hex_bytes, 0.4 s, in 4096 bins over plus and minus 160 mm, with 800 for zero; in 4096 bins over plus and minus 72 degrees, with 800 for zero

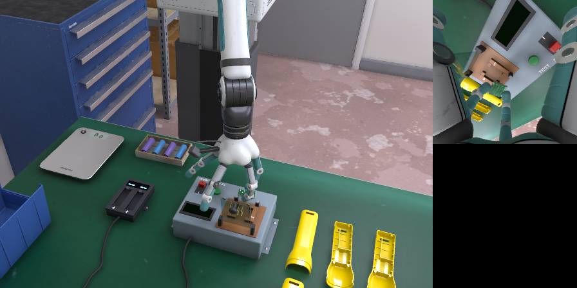R 61 721 785, 3 99 -14, 61 9 79, 158, tips 0 -119 127, 114 -37 128, 70 97 128, -17 29 148, -36 -12 148. Camera 840, 1 60 80, 100 -2 0

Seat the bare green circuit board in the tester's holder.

7D37698827D08327F200080080080080080080080080080080E7FB801800800800
